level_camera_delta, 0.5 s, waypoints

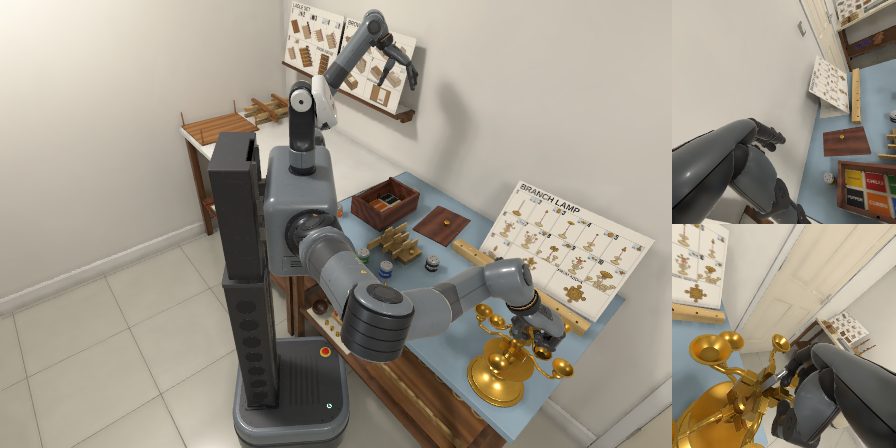R 482 730 499, 4 100 -3, 97 -4 -23, 7, tips 17 30 108, 25 63 109, 6 44 75, -13 40 66. L 243 470 1383, 1 100 0, -99 1 11, 96, tips 17 13 122, 29 -106 123, 6 -107 125, -18 -107 121. Base. Camera 966, 3 63 77, 100 -5 0

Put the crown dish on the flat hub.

R498456490500501500501t500500500i500500500m500500500r500500500 L501500499500500500500t500500500 B500500500
